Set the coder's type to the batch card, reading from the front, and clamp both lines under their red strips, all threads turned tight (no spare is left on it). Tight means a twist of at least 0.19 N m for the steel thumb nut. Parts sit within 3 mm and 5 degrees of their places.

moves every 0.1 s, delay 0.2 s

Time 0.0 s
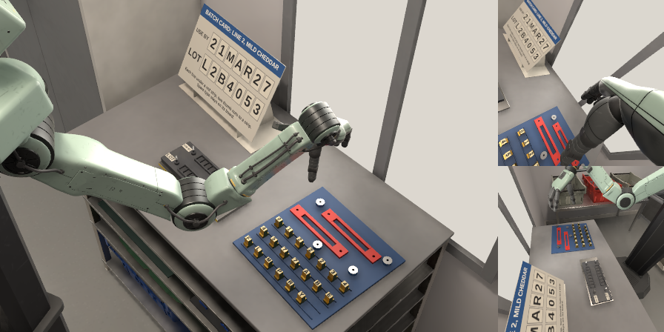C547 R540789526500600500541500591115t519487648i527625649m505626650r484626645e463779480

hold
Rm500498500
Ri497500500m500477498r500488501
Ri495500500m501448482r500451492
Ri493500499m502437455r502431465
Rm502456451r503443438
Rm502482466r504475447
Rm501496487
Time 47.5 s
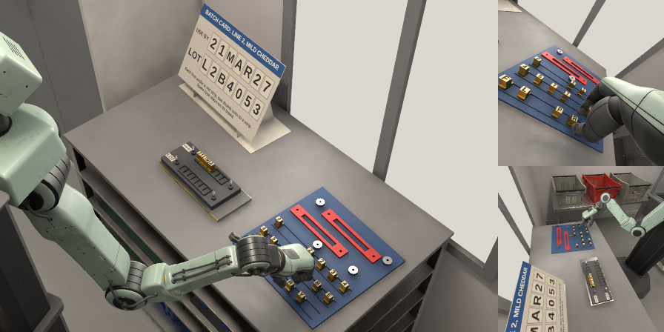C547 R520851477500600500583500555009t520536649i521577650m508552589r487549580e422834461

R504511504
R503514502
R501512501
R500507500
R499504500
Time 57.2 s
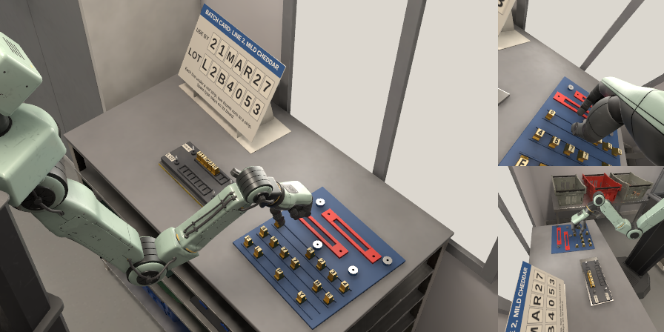C547 R524839514500600500583500556009t520536649i521576650m508553589r487548580e433829475

R532511466500501499500
R528515470
R520519478
R512520486
R505517494
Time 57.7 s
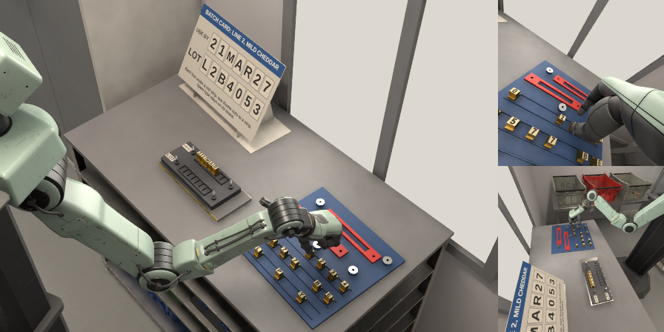C547 R540846496499600500583500555009t520536649i521576650m508553589r487548580e441825468

R502511498
R500505500
hold
hold
hold
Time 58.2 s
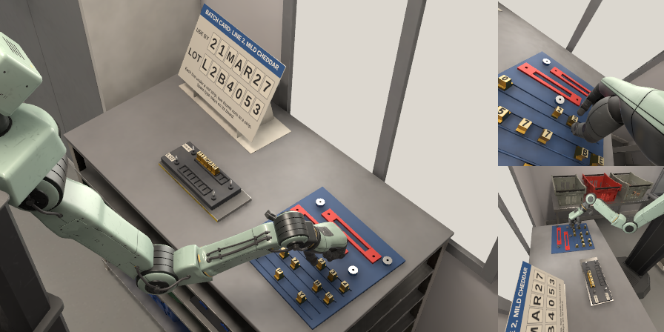C547 R542851494500600500584500555009t520536649i521576650m508553589r487548580e440826467

hold
R503503502
R505507504
R504511504
R502514502
R501512500500501500500
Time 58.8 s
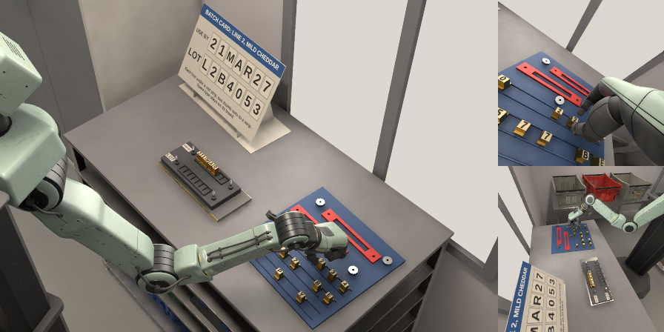C547 R543853495500600500584500555009t520536649i521576650m508553589r487548580e440825468

R500508500
hold
hold
R500500500
hold
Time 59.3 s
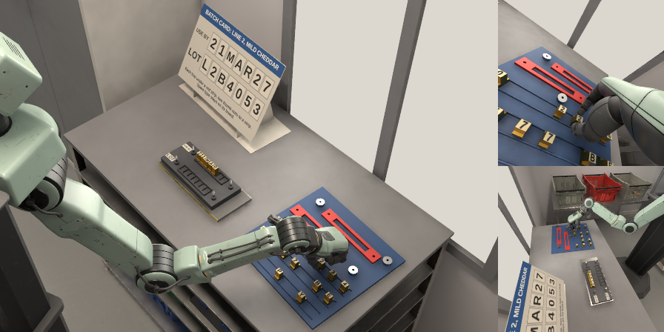C547 R544858496500600500584500554009t520536649i521576650m508553589r487548580e439826468

Rt500502500i500498500
Rt500505500i501495500
hold
Rt499505500i500495500
Rt499499500i500495500
Rt500502499i500498499
Rt501507498i501495498m500500498r500500499
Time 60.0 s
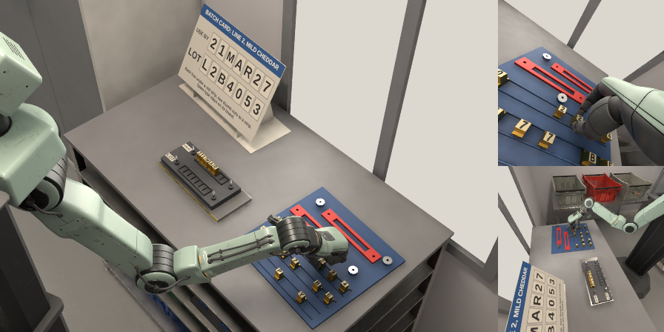C547 R544858496500600500584500554003t519540649i521570651m508553589r487548580e439826468

Rt501512497i501492497m500499496r500500496
R500499500t502512497i502490497
R500493500t501512497i502489497m500500496r500500496
R499484501m500500496r500500497
R497471503m500500496r500500497
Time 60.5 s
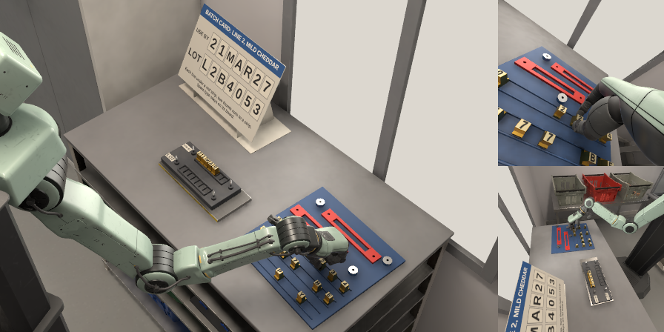C547 R544858496500600500584500554000t520542649i522570650m508552586r487549576e439826468

R492462508m500500496r500501497
R483462518501499501500
R474468527502499502500m500500496r500501497
R468477534502499503500
R464486538502499503500m500501497r500501497
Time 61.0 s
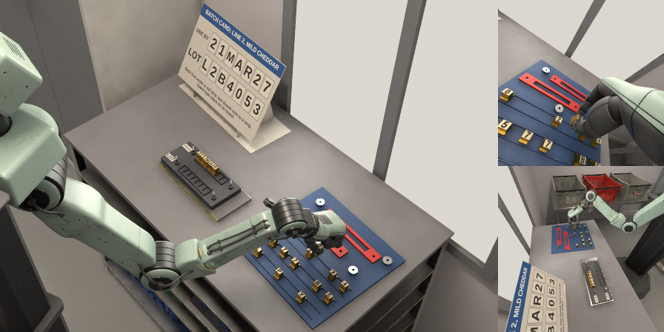C547 R538841501500600501584499555000t519542649i522570650m508553580r487550571e441825471

R462493540502499503500
R462497540502499503500
R462499540503499503500m500501499r500501499
R462499540503499502500
R462500540503499502500
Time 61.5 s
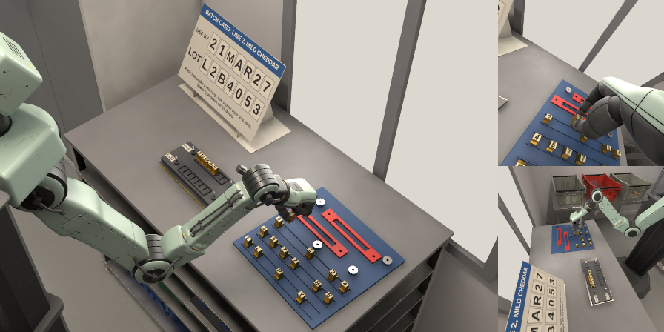C547 R517835525496600506583501556001t519542649i522570650m508554576r487551568e431829478

R462500540503499503500
R462500539502499503500
R462501539502499502500
R463502539503499502500
R463503539503498502500
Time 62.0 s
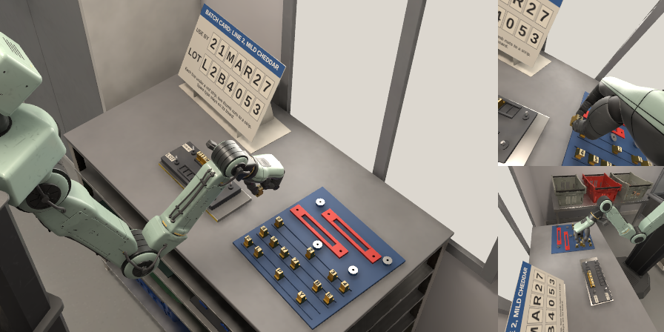C547 R498835545492599509582501557001t519542649i522570650m508554576r487552567e421832484

R464505537503498502500
R467507535503499502500
R473510528502500502500
R480512520501500502500
R489512512
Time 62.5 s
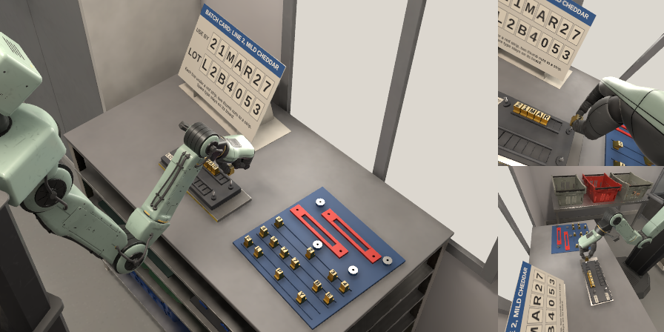C547 R477839567489598513581501558001t519542649i522570650m508554576r487552567e413833488

R495510505
R498505501t502511497i501489496
R500501500501499500500
hold
hold
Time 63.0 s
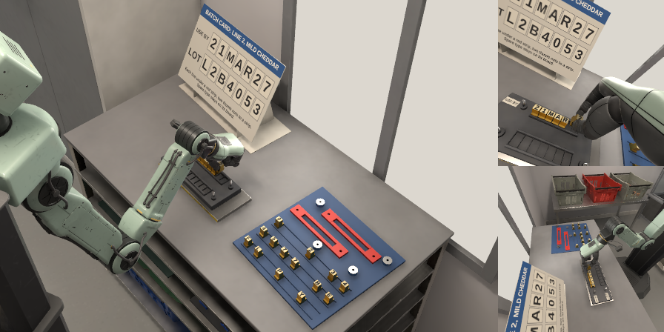C547 R474843570488598514581502559001t520542649i521570650m508554576r487552567e411834488

hold
R499506500501501499500
R498513500502502497500
R497515500502501498500
R498513500
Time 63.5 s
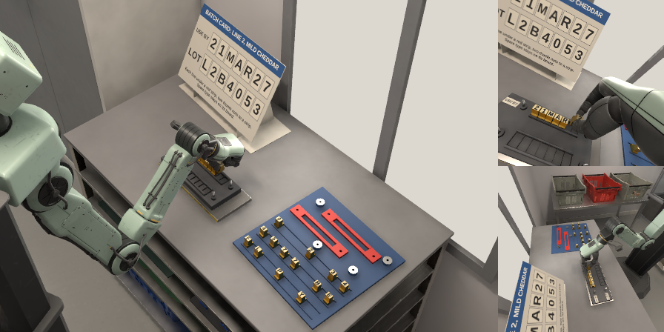C547 R474845571489598515581500558001t520542649i521570650m508554576r487552567e409835485

R500510500
R501505500
R501502499499500499500
R501501499498500498500
R499501501496500496500
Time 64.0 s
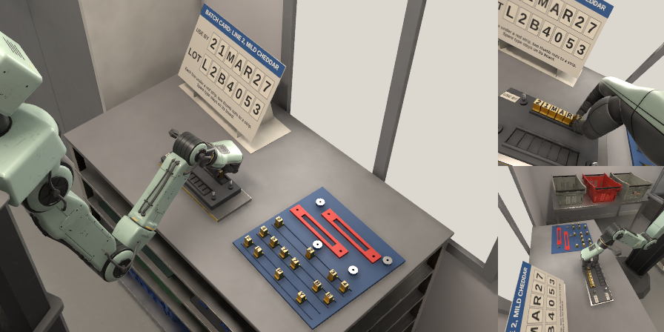C547 R473850571490598517581498558001t520542649i521570650m508554576r487552567e407836483

R497501503493500493500
R496502504491500492500
R496502504492500493500
R497501503495500496500
hold
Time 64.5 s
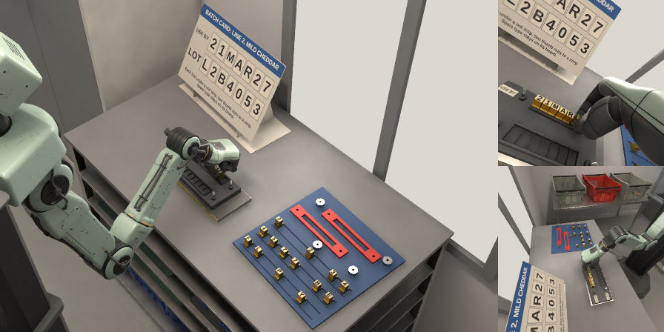C547 R473851571501600505581496558001t520542649i521570650m508554576r487552567e405835486

R500500500
hold
hold
hold
Rt501506498i501494498
R500499500t500499500i500499500
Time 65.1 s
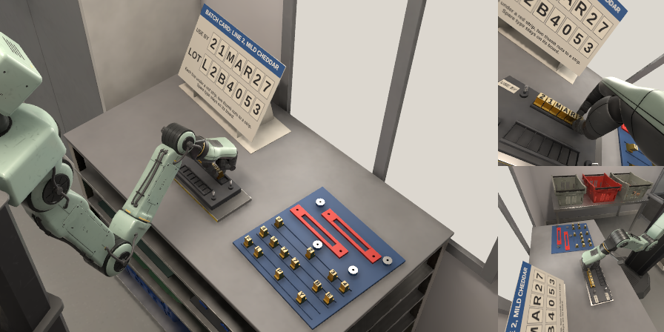C547 R472852572503600502581496558002t520541649i521570650m508554576r487552567e405835487

Ri500501500
hold
Rt500499500i500501500
Ri500501500
Rt500495500i499505500m500500501r500500501
Rt500496500m500500502r500498506
Rm500498508r500497508
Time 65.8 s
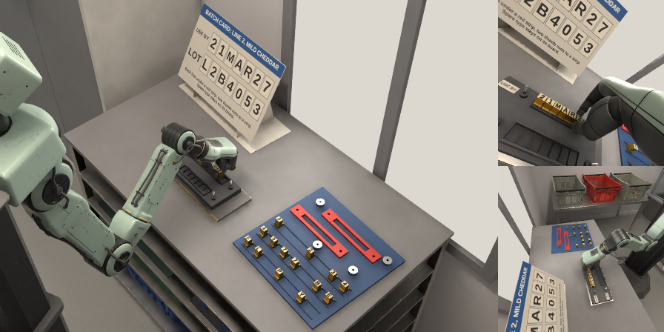C547 R472851572503600502581496558006t520538649i521573650m508554576r487552567e405835487

R500499500i500501500m500498510r500497508
R500493500m499500506r500499506
R501486498m499501504r500500504
R506480491m500500503
R513478482m500500503
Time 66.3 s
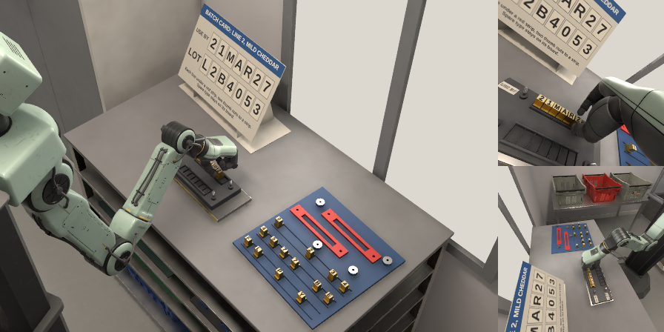C547 R473848571503600502581496558010t520536649i521577650m508553586r487548578e406835488

R521481470499501501500m500500502
R527486460m500500502
R530492455
R531496454499501501500
R531498455499502501500
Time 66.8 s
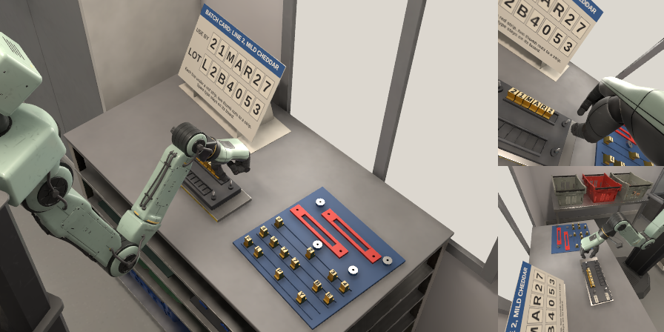C547 R486839551502600502582497558010t520536649i521577650m508553590r487548579e411835484

R531499455499502500500t500501500
R530501455
R530502455499501500500
R531503455499502500500
R530506455499502501500
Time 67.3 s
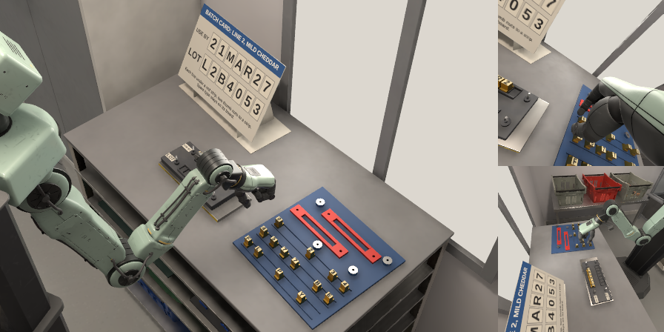C547 R501839528501600501583498556009t520536649i521577650m508553590r487548579e417835477

R529510457
R526514462499501500500
R520518471
R513520481
R506517490
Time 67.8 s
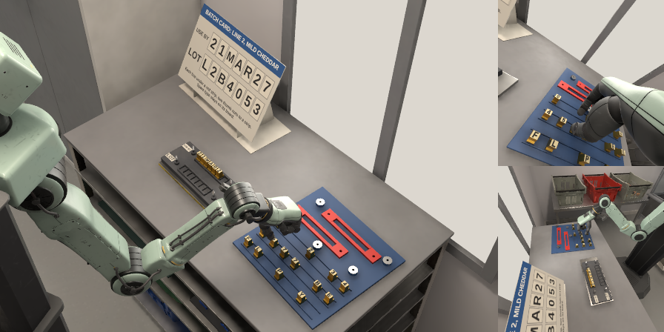C547 R516846506499600501584500554009t520536649i521577650m508553590r487548579e422834470

R502511497
R500506499
hold
hold
R500499500500501500500
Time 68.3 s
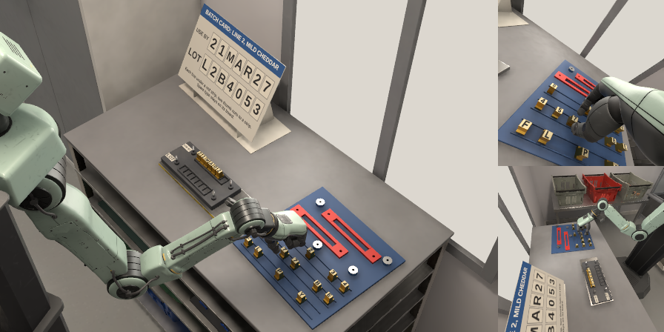C547 R517851504500600500584500554009t520536649i521577650m508553590r487548579e420834469

hold
hold
hold
R502503502
R505507504500499500500
R505512504
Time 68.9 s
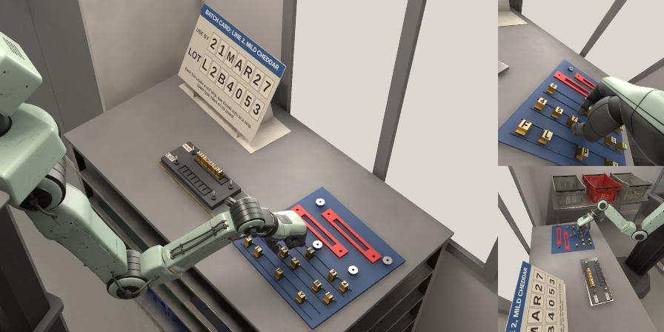C547 R518852504500600500585500553009t520536649i521577650m508553590r487548579e420834469

R503514502
R501512501
R500508500
hold
R500501500
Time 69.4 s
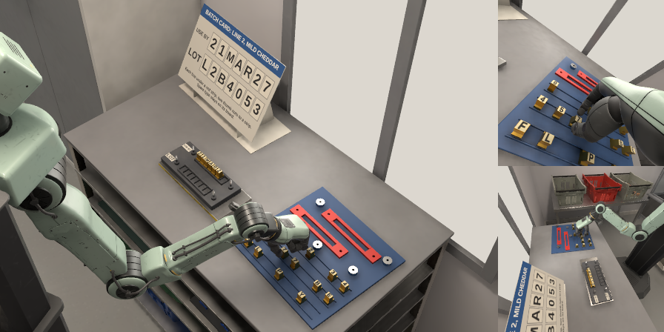C547 R519858505500600500584500554009t520536649i521577650m508553590r487548579e419835469

hold
hold
Rt500502500i500497500
Rt500506500i501494500
Ri501494500
Rt500505500i501494500
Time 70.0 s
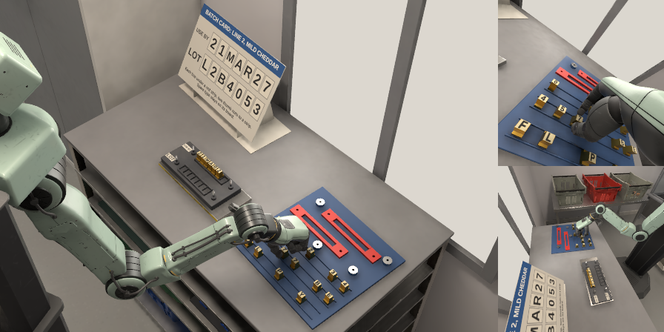C547 R519858505500600500584500554004t520540649i521572651m508553590r487548579e419835469

Rt500501500i500498500
Rt500505498i500495498m500500499
Rt501510497i501491497m500499496r500500497
Rt501513496i502489496r500500496
R499499500i502489496m500500496
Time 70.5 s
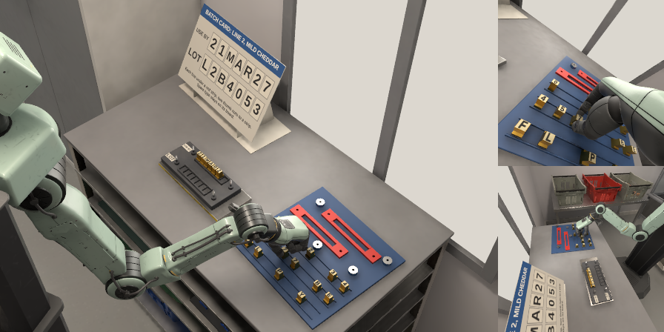C547 R519858505500600500584500554001t520541649i521570650m508552588r487548578e419835469

R499493500i502488496m500500496r500500497
R500485501t501512496m500500496r500500497
R498474504m500500496r500500497
R494465508m500500496r500501497
R487463519501499501500
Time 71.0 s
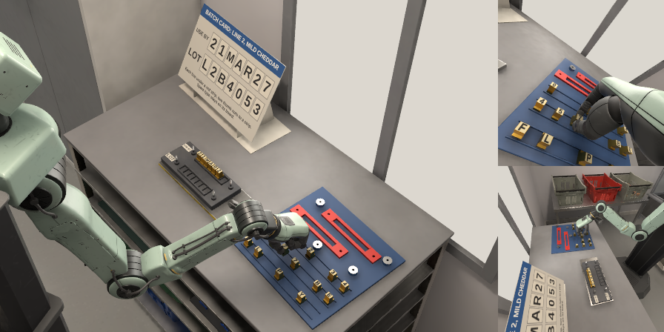C547 R519852506500600500584500554000t520542648i522570650m508552582r487548573e421834470

R480468529502499502500m500500496r500501497
R475478537503499503500
R472486541503499503500m500501498r500501498
R471492542503499503500
R470496543503499503500m500501499r500502499
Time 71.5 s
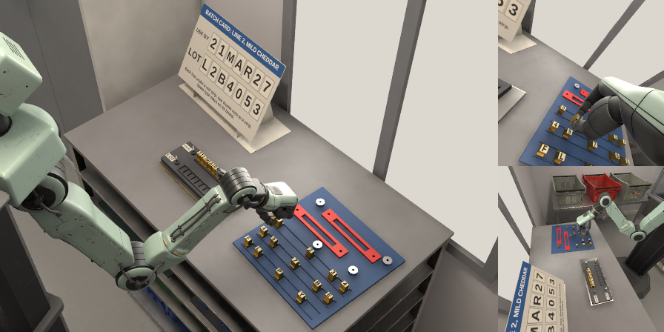C547 R508837522497600504583500555000t520542648i522570650m508553577r487550569e423833476

R470499543503498503500
R470500543504498503500
R470501543504499503500
R470503542503499503500
R472505540503499503500
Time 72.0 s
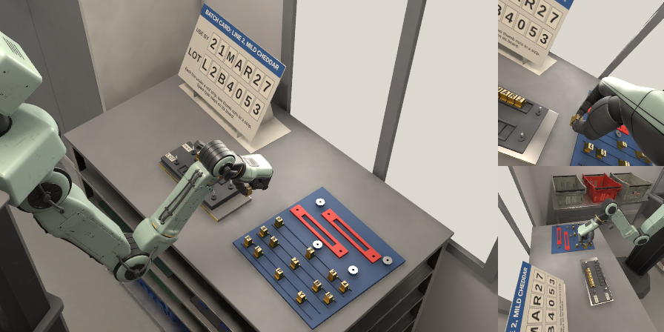C547 R491836547492599509582501557001t520542648i522570650m508554576r487552568e418833483

R474507537504499503500
R479510530503499502500
R484511522502499501500
R491510513
R496508506
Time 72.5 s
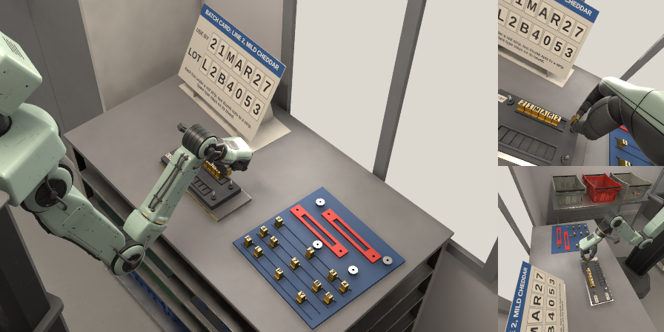C547 R478841565488598513581502558001t520542648i522570650m508554576r487552568e413834487

R499504502
R500501500501500501500
hold
hold
hold
